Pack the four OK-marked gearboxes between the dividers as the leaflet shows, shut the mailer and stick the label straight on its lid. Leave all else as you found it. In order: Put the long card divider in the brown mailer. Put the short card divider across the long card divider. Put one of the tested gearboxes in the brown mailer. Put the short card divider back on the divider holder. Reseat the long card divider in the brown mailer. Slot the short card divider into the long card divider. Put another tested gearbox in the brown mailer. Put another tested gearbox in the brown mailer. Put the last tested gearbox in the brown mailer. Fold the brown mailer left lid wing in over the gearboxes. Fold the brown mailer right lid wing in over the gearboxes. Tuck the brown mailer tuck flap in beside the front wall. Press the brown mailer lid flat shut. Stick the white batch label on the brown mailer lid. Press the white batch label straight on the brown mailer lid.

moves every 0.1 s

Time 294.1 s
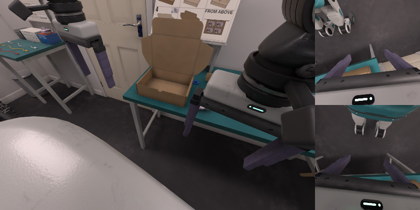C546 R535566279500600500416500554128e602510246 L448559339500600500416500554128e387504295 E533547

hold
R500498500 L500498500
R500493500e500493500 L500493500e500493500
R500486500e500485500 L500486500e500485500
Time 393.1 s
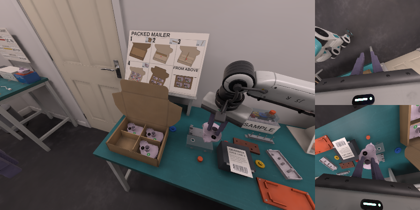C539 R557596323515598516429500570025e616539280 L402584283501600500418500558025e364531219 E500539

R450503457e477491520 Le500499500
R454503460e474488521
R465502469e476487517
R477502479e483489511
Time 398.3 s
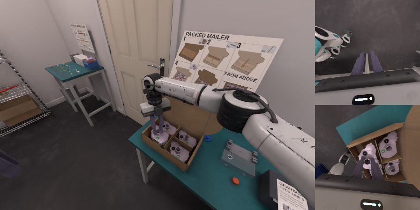C539 R502621340508598481592500539025e551545301 L402584283500600500418500557025e364531219 E500539

R500530500
R500522500
R499514500500500500526
R500506500
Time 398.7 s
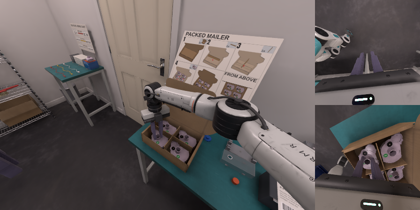C539 R502630340508598481592500539029e549550300 L402584283500600500418500557025e365531219 E500539

hold
hold
hold
hold
R500489500
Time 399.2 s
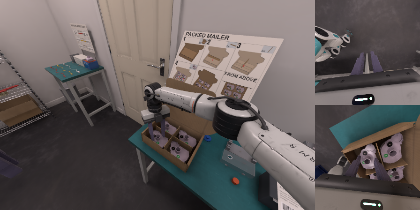C539 R502630340508598481592500539051e549551300 L402584283500600500418500557025e365531219 E500539

R500476500500500500496
R500459499
R501446497500500500477
R503438491
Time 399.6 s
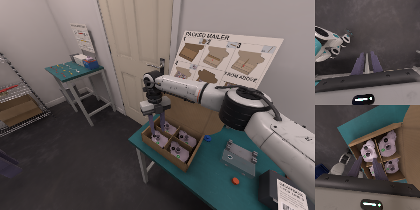C539 R502613339508598481592500539030e553542302 L402584283500600500418500557025e365531219 E500539

R505438485499500500496
R507441480
R508447478e519465497
R507461482e513469496
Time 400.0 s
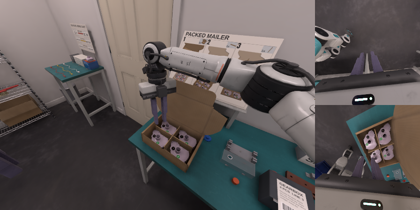C539 R505587332508598482592500539026e562527301 L402584283501600500418500557025e364531219 E500539

R504475488499500499500e506479496
R502488494e501490498
Re500496499
hold
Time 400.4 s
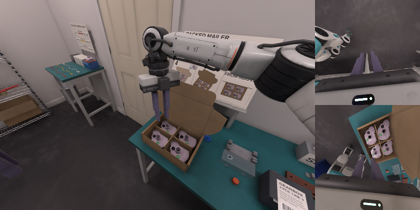C539 R506581328508598481592500539026e563521300 L402584283500600500418500557025e365531219 E500539

hold
B500500499
B500500491
B500500477
